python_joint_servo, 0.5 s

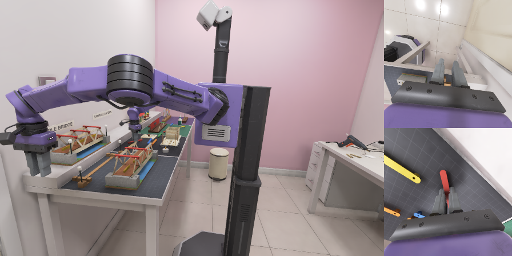R joints 95 36 52 63 91 73 -52, 609 -322 15, 0 0 -100, 78 -62 0, 11. L joints 121 56 45 79 -43 -91 -46, 560 420 162, 0 0 -100, 100 5 0, 21. Torso joints 752. Base. Camera 47 855 449, 13 -96 -25, -99 -14 5
right.servo_j([1.666, 0.635, 0.912, 1.105, 1.589, 1.276, -0.903])
right.gripper.move(0.011)
left.servo_j([2.114, 0.972, 0.789, 1.384, -0.743, -1.582, -0.805])
left.gripper.move(0.021)
torso.move(0.752)
base.move(0.000, 0.000, 0.000)

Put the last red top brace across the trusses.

right.servo_j([1.759, 0.666, 0.901, 1.170, 1.573, 1.345, -0.904])
right.gripper.move(0.000)
left.servo_j([2.116, 0.975, 0.789, 1.387, -0.744, -1.582, -0.805])
